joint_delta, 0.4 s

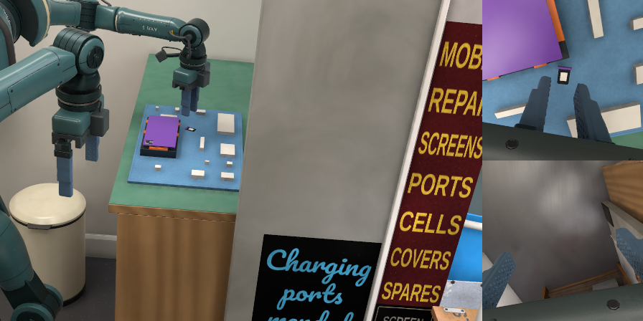R joints 109 55 -89 122 -72 98 -112, 362 -206 262, 0 0 -100, 0 100 0, 110. L joints 20 72 -20 93 -107 92 170, 402 495 68, 0 1 -100, 32 95 1, 27. Torso joints 433. Base. Camera 729 -1193 880, -9 87 -48, 98 16 10

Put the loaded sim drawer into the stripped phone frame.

L445406630490401579521500 B500500500
